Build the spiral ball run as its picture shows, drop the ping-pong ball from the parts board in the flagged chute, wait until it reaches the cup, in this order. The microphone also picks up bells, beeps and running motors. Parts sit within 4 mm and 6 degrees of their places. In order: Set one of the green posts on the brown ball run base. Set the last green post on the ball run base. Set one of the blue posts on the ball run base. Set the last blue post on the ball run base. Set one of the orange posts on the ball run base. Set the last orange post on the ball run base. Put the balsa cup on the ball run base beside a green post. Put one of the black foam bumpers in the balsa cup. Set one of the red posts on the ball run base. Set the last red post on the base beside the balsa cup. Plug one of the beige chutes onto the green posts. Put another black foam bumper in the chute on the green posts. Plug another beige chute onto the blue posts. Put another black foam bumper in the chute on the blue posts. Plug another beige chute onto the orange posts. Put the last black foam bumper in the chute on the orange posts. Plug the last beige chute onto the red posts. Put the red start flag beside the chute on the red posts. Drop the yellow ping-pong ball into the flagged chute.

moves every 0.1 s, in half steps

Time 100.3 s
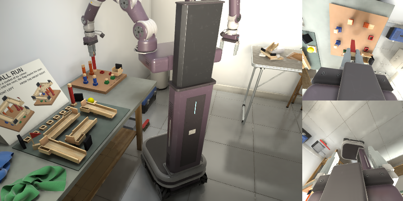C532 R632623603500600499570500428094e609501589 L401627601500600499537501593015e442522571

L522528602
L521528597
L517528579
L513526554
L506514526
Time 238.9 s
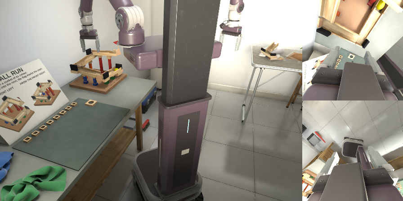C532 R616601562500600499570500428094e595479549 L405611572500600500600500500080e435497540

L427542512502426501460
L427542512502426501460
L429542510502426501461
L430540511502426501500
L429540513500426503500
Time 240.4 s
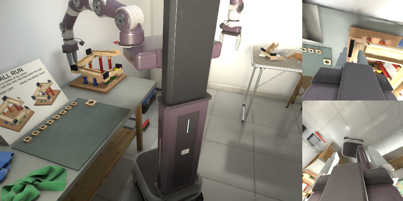C532 R616601562500600499570500428094e595479549 L372633578500600500538500593034e415532543

L503530502
L503530502
L502520504
L501508506
L504502505
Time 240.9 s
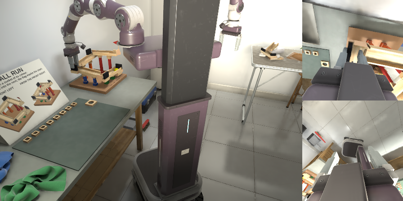C532 R616601562500600499570500428094e595479549 L373639579500600500538500593034e415538544

L505498506
L505496506
L502498501
L499496494
L499490492
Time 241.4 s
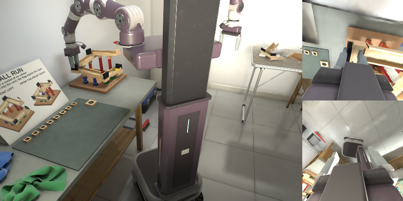C532 R616601562500600499570500428094e595479549 L373639580500600500538500593034e415538545

L499478492
L499464494
L501448498500500500540
L511436505500500500540
L521426512498500499540
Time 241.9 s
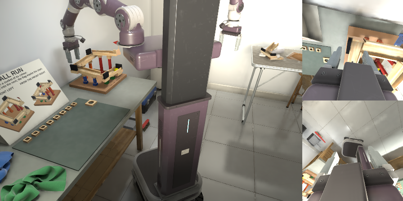C532 R616601562500600499570500428094e595479549 L374627580500600500538500593075e416529544

L532416521498500499514
L538408525
L535420523
L527440517
L514468508
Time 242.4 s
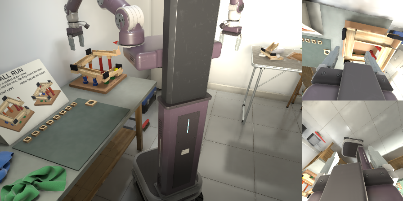C532 R616601562500600499570500428094e595479549 L382608586500600500538500593080e424514545

hold
L501498498
hold
hold
hold
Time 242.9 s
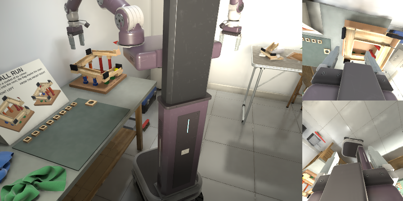C532 R616601562500600499570500428094e595479549 L382608586500600499538501593080e424513545

hold
hold
hold
hold
hold
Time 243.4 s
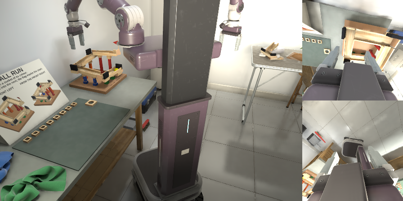C532 R616601562500600499570500428094e595479549 L382608586500600499538500593080e424513545

hold
hold
hold
hold
hold
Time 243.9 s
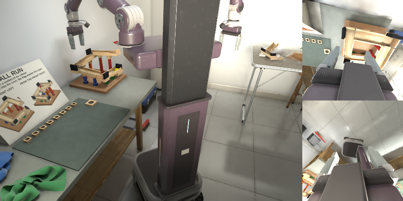C532 R616601562500600499570500428094e595479549 L382608586500600499538501593080e424513545

hold
hold
hold
hold
hold
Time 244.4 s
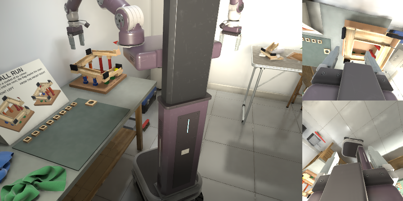C532 R616601562500600499570500428094e595479549 L382608586500600499538500593080e424513545

done
